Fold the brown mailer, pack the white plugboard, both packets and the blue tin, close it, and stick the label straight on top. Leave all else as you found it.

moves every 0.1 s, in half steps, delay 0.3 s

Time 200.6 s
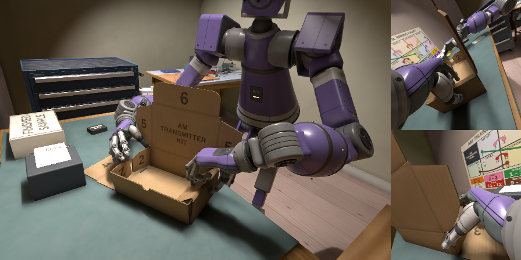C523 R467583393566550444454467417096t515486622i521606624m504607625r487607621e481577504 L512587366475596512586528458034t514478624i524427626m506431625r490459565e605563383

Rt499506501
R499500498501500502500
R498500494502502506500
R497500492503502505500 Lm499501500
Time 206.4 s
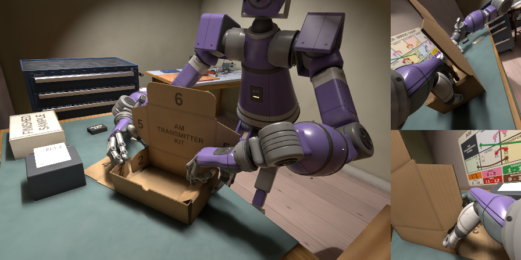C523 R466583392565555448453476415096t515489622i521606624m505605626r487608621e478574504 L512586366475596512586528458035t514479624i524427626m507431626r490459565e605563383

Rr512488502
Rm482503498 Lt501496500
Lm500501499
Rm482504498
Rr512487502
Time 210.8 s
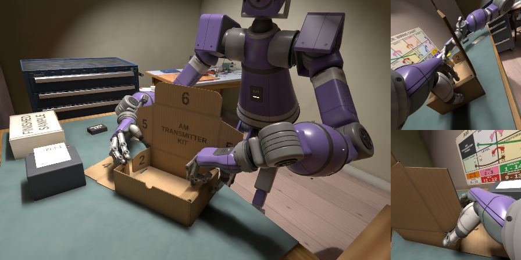C523 R467583394565554446449477417096t515491623i521602625m503603626r488605621e479575506 L512586366475596512586528458035t515479624i524427626m506431626r490459565e605563383

R501508494500500500500 L497498502511500517500t502500499m501498499
R501508494498500501500m487519493 L498498501509500513500t502499499m500501499
R501506494497500499500 L498500501504500507500
R500506496497498499500m488519493r506474502
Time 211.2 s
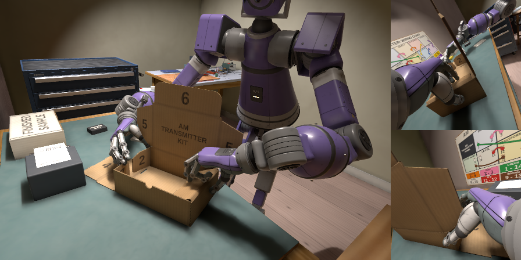C523 R467583394564554446450477417096t515491623i521602625m503603626r488605621e479575506 L511585366467593517583537459046t515484624i524423626m507422625r490459566e606565384

R501508497 L498502501501500502500i500502500
Rm504492503r498508500 Lt501493500i499504500m500502500r500500499
Rm512484506r496517500 Lt500489499i499506499m500504499r500500497
Rm511484505r497519499 Lt500490499i499504499
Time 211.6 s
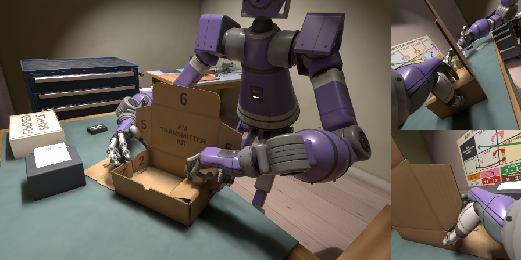C523 R467584393564554445451474417096t516492623i521602625m491621619r493580623e480575506 L511585366464591518582540460046t515485624i524424626m506423625r490459566e606566385

Rt498504500m505490502r496514498 Lt501492500m500501500r500500497
Rm503494501 Lt502494500i500499500r500500497
Rm502498501r498504499 Lt502496500m500498501
Rt498504501 Lt501497499r500499498
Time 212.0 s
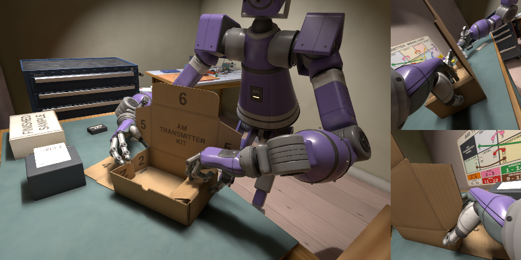C523 R467584393564554445451475417096t516492623i521602625m502604625r489599623e479575506 L511585366464591518582541460040t514483624i523428625m506427624r490459563e606566385

Rt498503501 Lt501498500i500499500m500498500
Lt501498500i500499500r500500501
Lt501499500
Li500499500m500499500r500501502
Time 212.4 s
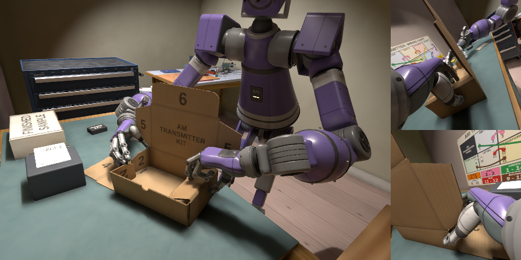C523 R467584393564554445451475417095t515492623i521602625m504602626r487603622e480575506 L511585366464591518582541460042t514483624i523427625m506425625r490459560e606566385

Lr500500502
Lt501496500
Lt502493500i500502500m500502500r500500499
R500498500495502503500 Lt502491500i500503500m500503500r500500497
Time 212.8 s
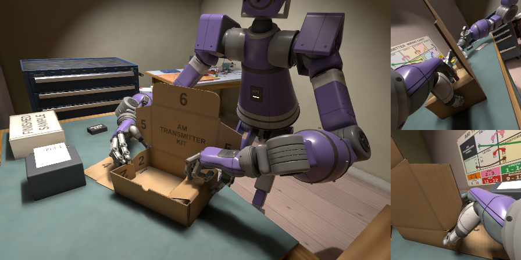C523 R467584393564554445450475417096t515492623i521602625m504602626r487603622e479575506 L511585366464591519582541460045t514485624i523425625m506423625r490459563e606566385

R500494500487502509500 Lt502491499
R501494502485500510500 Lt501493499r500499497
Lt501495499i500501500
R501502497502500499500 Lt501497500i500499500m500499500r500499500
R498508494510500494500 Lr500500502
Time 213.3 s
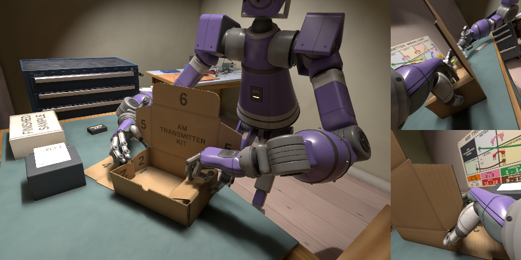C523 R467583393563553443451470418096t515491623i521602625m504602626r487603622e481576506 L511585366464591518582541460042t514483625i523427625m506426625r490459560e606566385

R497510492517498489500t499505501 Lt501498500m500498500
R497512495520498487500 Lr500501503
R498514497517500489500t500505501m498500500
R498512497510500494500m497501500 Lt502498500r500501502
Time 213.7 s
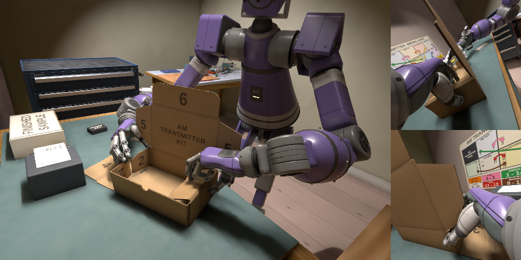C523 R467583393563553444451472417096t515491623i521602625m505602626r487604622e479575505 L511585366464591518582541460043t514484624i523426625m506425625r490458560e606566385

Li500499500r500500502
Rm495503499r501498500
Rm494503499 Lr500500501
Lt501498500
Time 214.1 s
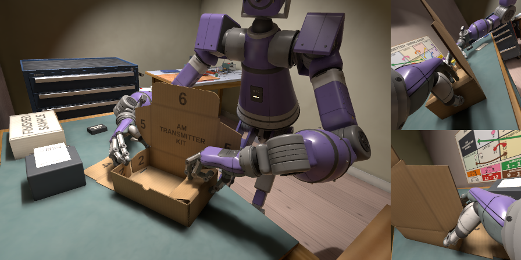C523 R467584393567554449451481415095t514492623i522602625m509601626r487604621e478574504 L511585367464591518582541460044t514484624i523426625m506424625r490459563e606566385

Rt501504501m493504500 Lt501497500i500501500
Rm492504500r501497501
Lt501496500r500500499
Rm491504500r502497501
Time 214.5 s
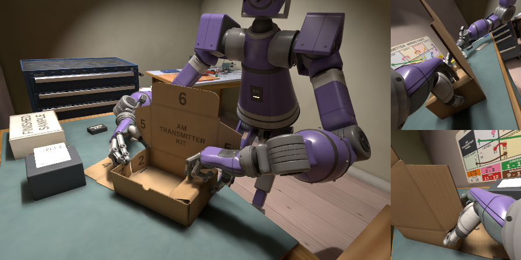C523 R467584393566554449451480415095t515492623i522602625m509601625r487604621e478574504 L511585367464591518582541460045t514484624i523425625m506424625r490459564e606566385

Rm491504500
R501512497m490505500r503496501 Lt501497500
Rm490505500
Rm489505499r504496502 Lt502498500
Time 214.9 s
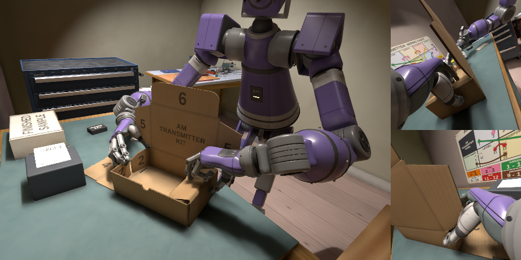C523 R467584393566554448451480415095t515492623i521602625m507602625r486604621e478574505 L511585367464591518582541460044t514484625i523426625m506424625r490459563e606566385

L496504498496502493500t502494499i500502500m500502500
R500514496507500496500m488504499r504495502 L493508497489508479500t502491499i500503500m500503500r500500499
R500514496508498495500 L492512498483510470500i500503500r500500498
R500516496510498494500m487504499r505494501 L493514500481506467500i500503499m500502499
Rm487505499 L494514499481502467500t500492499i500504499m500503499
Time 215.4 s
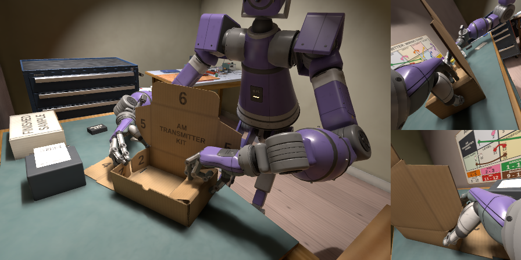C523 R467584393566554448450480416095t515492623i521602625m507602625r486605622e478574505 L511586366470594516583534456041t515482624i523427625m506426625r490459563e604564383

Rm486505499 L496514498483500466500t499491499r500499498
Rm486506499r506494500 L498512497487500473500t499491499i500503500m500503500
Rm485506498 L501510494491500482500t499491499i500504500m500503500r500499498
Rm485507498 L503508493t500490498i500505499m500504499r500499498
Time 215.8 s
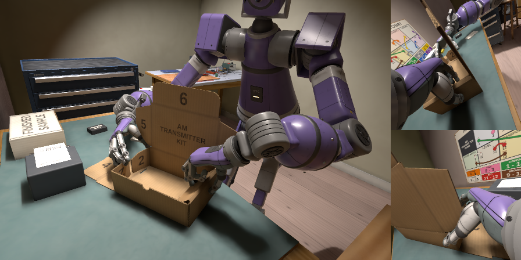C523 R467583393566555449450481415095t515492623i521602625m507601626r486604622e477573505 L512588366493600504587508451033t515478624i523431624m506429624r490459561e599559379

Rt501504501m484507498 L504504495t501490498i500506499m500505499r500499498
Rm484508498r507494501 L504502495503500505500t501490498i499506499m500505499r500499498
Rm483509498 L505500492505500511500i499506499r500499498
Rr508493502 L506502491508500512500t501491498i499506499m500503500
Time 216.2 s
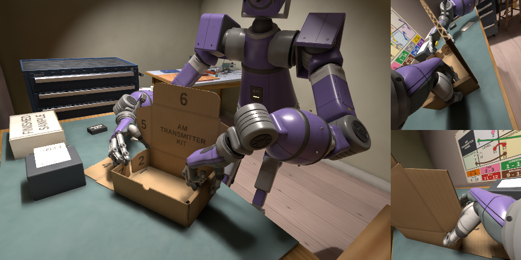C523 R467584393566555449450481415095t515492623i521602625m506600626r486604621e477573505 L513589365501600500587499451025t514472623i524433624m506432624r490458559e597557378

L507502493509500513500m500503500e524504504
Rm483509497 L506502494510500515500t501493498i500505499r500500499
Rm483509497r509492501 L507502493508500516500t501493499i500505499m500504499
Rm482510497 L506504494508500512500i500505499
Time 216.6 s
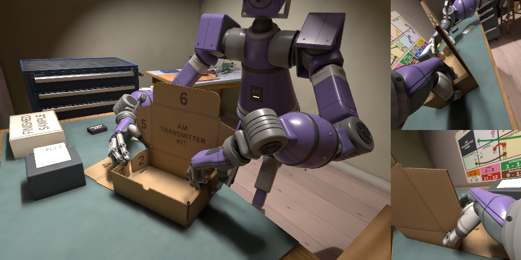C523 R467583393566555449450481415095t516492624i521602625m505601626r486604621e477573505 L514589365493600504587509451015t514467622i523438624m506437623r490457556e601559379

L503502493506500510500i499505499m500504499
Rt499503500r509491502 L501502497504500507500t502495499i499506499m499504499
L501502497503500505500t502494499m499504499
Rm482511496r510490502 L499504498502500503500m500504499
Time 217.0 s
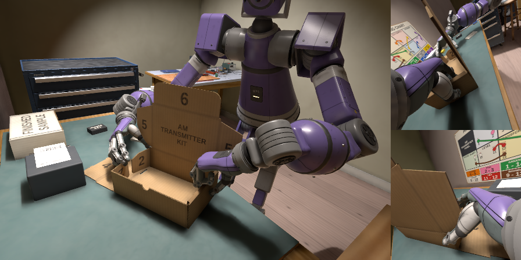C523 R466583393566555449450481415094t516492624i521602625m505601626r486605621e477573505 L515589364483598509586519452010t514464622i523440624m506439623r490457556e604560380

Lt502494499i500505499m500504499
Rm481511496r510489501 Lt502493498m500504499
Rt498502501 Li500505499m500504499
Rr510488501 Lt502492498m500505499
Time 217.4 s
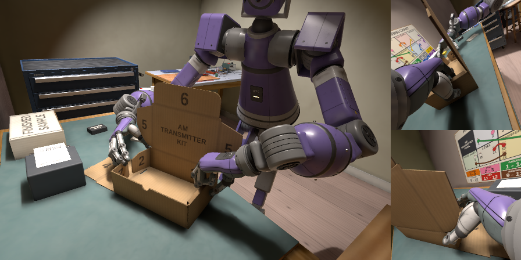C523 R467583393566555449450481415094t516493623i521602625m505601626r486605621e477573505 L515589364480597510585522453007t514464623i523442624m506441623r490457556e605561381

Li499505498m500505498
Rr511487502 Lt502491498
Rm480512495
L499504498503500501500i499505499
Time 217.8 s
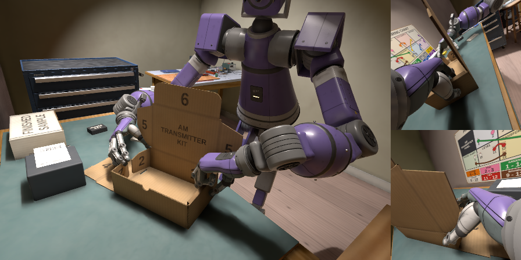C523 R466583393566555449450481415095t515492624i521602625m505601626r486605621e477573505 L515589364480597510585522453006t514464623i523443624m506443624r490457556e605561381

Rr511486502 L499510498502502503500
Rt498503500 L501516497502502503500
Rm480513495r511485502 L501522497
L501526497503500501500
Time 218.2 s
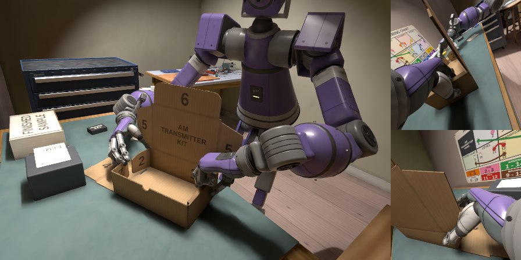C523 R466583393566555449450482415095t515492624i521602625m505601626r487605621e477573505 L515589364479597511585524452005t514464623i523444625m506443623r490457556e605561381

Rr511484502 L502530496
Rr511483502 L502536496t502489496m500503499
Rm479513495 L502540496503500498500
Rr511482502 L502542496
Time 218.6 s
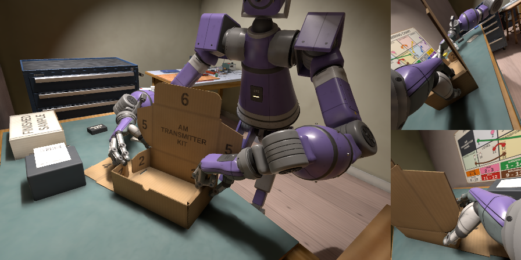C523 R467583393566555449450482416094t515493624i521602625m505602625r487606621e477573505 L515590364477597511584526452005t514464623i523444625m506443623r490456556e605562382

hold
Rt499503500r511481502
hold
Rr511480502
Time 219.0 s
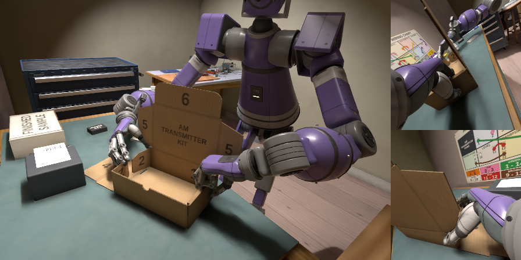C523 R467584393566555449450482415094t515493624i521602625m505602625r487606621e477573505 L515590364475596511583527451005t514463623i523443625m507443623r489456556e606562382

hold
Rt500501501m479514495r511479502
hold
Rr511478502
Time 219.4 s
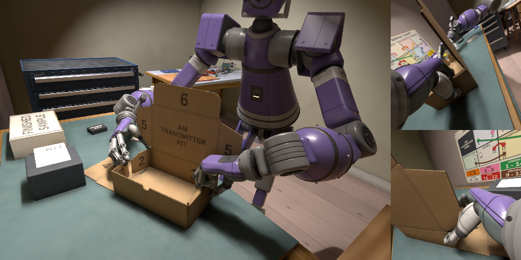C523 R467584393566555449450482415093t515494624i521602625m505602626r487606621e477573505 L515590364475596510583527451005t514463623i523443625m507443623r489456556e606562382

hold
Rm479515494r510478502 Lt502491497i500504498m499503499
Lt501496499i500502499m500501500
Rr510477502 Lt500501500i500499500m500499500r500500501
Lr500500501
Rm479515493 Lr500500501
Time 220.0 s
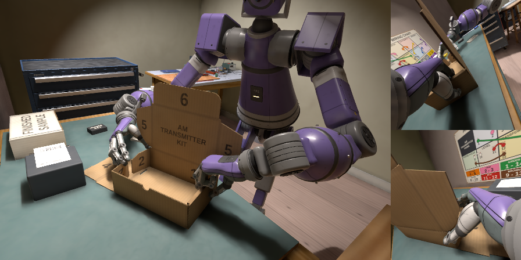C523 R466583394566555449450482415093t515494624i521602625m505602626r487605621e477573505 L515590364475596510583527451005t515463623i523443625m506443624r489456556e606562382

Rm479516493r510477502 L501528497r500501500
Rr509478502 L499520498r500501500
L497510499505500492500r500501500
Rm479518493 L496500498505500492500r501500500
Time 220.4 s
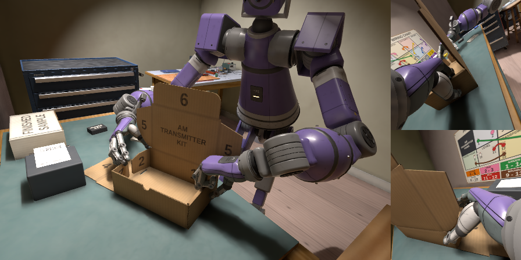C523 R467583394566555449450482415092t515494624i521602625m505601626r489603621e477573505 L515591364474596510583527451008t514465623i523442625m506441624r489456556e606563382

Rt501501500m478519493 L494492499503500493500r500499500
Rr508481502 L493484500
Rm478520493 L494486499t501497499
Lt501496499
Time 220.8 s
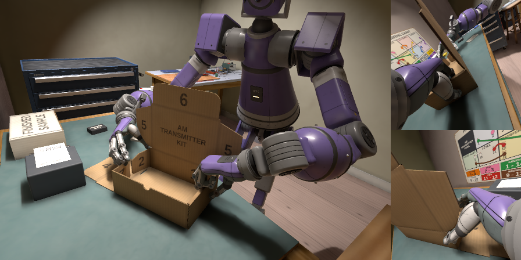C523 R466583393566555449450481415092t515494624i521602625m505600625r489602622e477573505 L515590364478597512584525452009t514466623i523442625m506441624r490456556e605562381

Rm478521492r508482501 Lt501495499
Rt500501500
Rm478521492r507482501 Lt502494499
Lt502494498
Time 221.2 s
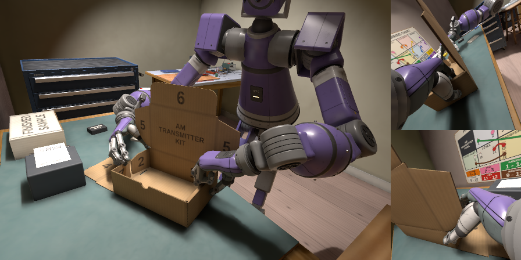C523 R466583393566555449450481415092t516494624i521602625m505601625r489602622e477573505 L515588364479597512584524452010t514467623i523442625m506442624r489455556e604561381

Rm478522492r507483501 Lt502494498
Lt502494498
Lt502494498
Rm478523491r507483502 Lt502493498
Rr507484502
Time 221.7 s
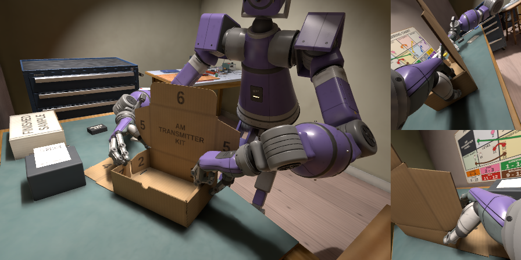C523 R466583393566555449450481415092t515495624i521602625m505601626r488602622e477573505 L515588364479597512584524452009t514466623i523442625m506442624r489455556e604561381

Lt503493498
hold
Rm477522491
hold
Rr506484502
Lt503492498
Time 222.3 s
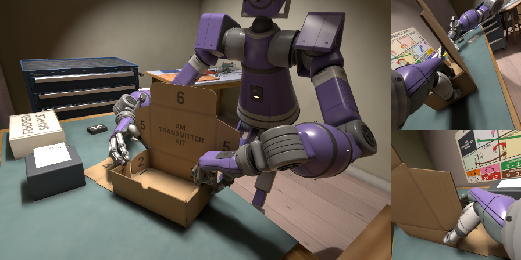C523 R467583393567555449450481415093t515495624i521602625m505603625r488603622e477573505 L515588364479597512584524452009t514466623i523442625m506442624r489455556e604561381

hold
Rt501500500
Lt504492498
Rr506484502
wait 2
Lt504492498
Rr506485501
Rm478521492 Lt504491498
hold
Rm478520492 Lt504491497
Rr505486502
hold
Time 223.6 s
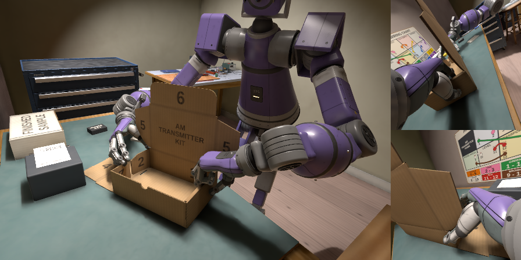C523 R467583393567554449450481415093t516495624i521602625m505604625r488602621e477573505 L515588364479597512584524452008t515465623i523442625m506441624r489455556e604561381

hold
Rt499500500m478518492r505486502 Lt502492497
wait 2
Rm478517492r505487502
Rt501500500 Lm500501500
Lt501492498i499501500
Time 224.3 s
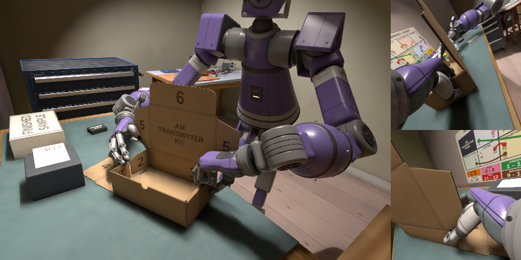C523 R466583393567554449451481415093t515495624i521602625m505604625r488603621e477573504 L515588364479597512584524452008t515464623i523442625m507441624r489455556e604561381

Rm478516493r505487503
Lm500501499
Rt501500500 Lt501492497
Rm479515493r504487502
hold
Rm479514493r504487502
Rt501500500 Lt501493498
hold
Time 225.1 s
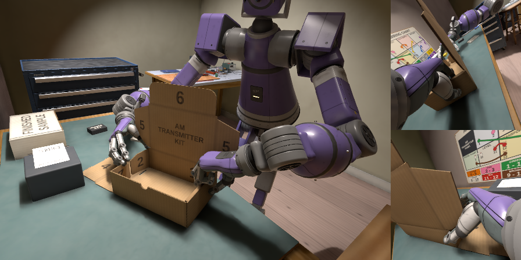C523 R466583393567554449451481415093t515495624i521602625m505605625r488603622e477573504 L515588364479597512584524452008t515464623i522442625m507441623r489455556e604561381

Rm479514494r504488502 Li501501499
hold
Rm479513494
Lm500502500
Rm480513494r504489502
Rm480512494
hold
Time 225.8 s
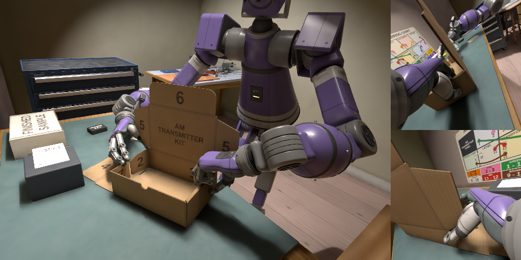C523 R466583393567554449451481415093t516496624i521602625m504604625r487602622e477573504 L515588364479597512584524452008t515465623i523442625m507442624r489455556e604561381

Lt500492498
Lm500501499
Rm480512495r505490502 Li499500500
hold
Lt501492497
Rt501500500m480511495r505491502
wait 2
Li500501501
Rr505491502
Rm480510495 Li500501500
Lt502493498m500501500
Rr505492502 Li500500499
